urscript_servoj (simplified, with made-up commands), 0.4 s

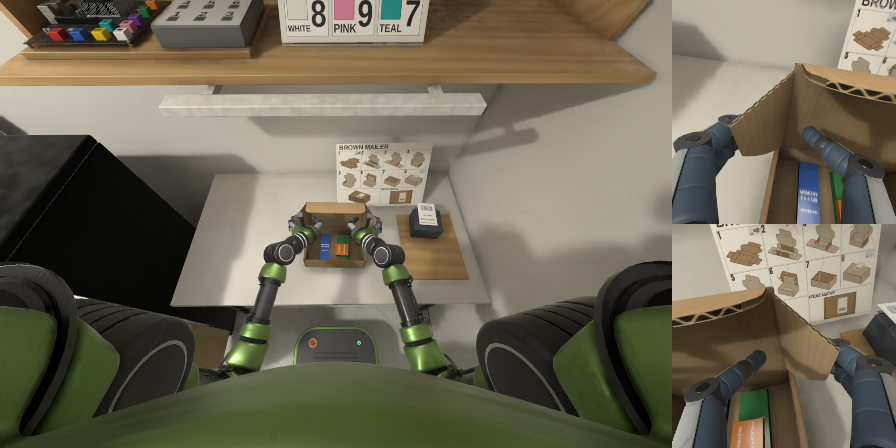R joints -13 -16 111 39 -37 68, 546 -110 177, 84 -10 -53, -12 -99 0, 53, tips 0 -28 145, 12 39 147, -12 45 146. L joints -11 -15 110 44 -41 63, 551 113 177, 85 7 -53, 8 -100 0, 53, tips 0 29 145, 12 -38 147, -12 -44 147. Torso joints 735. Base. Head 0 60. Camera 98 0 925, 50 0 -87, 0 -100 0
right: servoj([-0.2277, -0.2806, 1.9290, 0.6882, -0.6508, 1.1895])
right: rq_move(148)
right: set_thumb([0.000, -0.028, 0.145])
right: set_index([0.012, 0.039, 0.147])
right: set_middle([-0.012, 0.045, 0.146])
left: servoj([-0.1844, -0.2682, 1.9190, 0.7695, -0.7074, 1.0929])
left: rq_move(149)
left: set_thumb([0.000, 0.029, 0.145])
left: set_index([0.012, -0.038, 0.147])
left: set_middle([-0.012, -0.044, 0.147])
set_torso([0.735])
set_base([0.000, 0.000, 0.0000])
set_head([-0.0015, 1.0460])

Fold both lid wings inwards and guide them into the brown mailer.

right: servoj([-0.2516, -0.2874, 1.9325, 0.6857, -0.6447, 1.1934])
right: rq_move(162)
right: set_thumb([0.000, -0.021, 0.145])
right: set_index([0.012, 0.039, 0.146])
right: set_middle([-0.012, 0.044, 0.147])
left: servoj([-0.2096, -0.2760, 1.9229, 0.7674, -0.6989, 1.0956])
left: rq_move(165)
left: set_thumb([0.000, 0.021, 0.145])
left: set_index([0.012, -0.037, 0.147])
left: set_middle([-0.012, -0.043, 0.147])
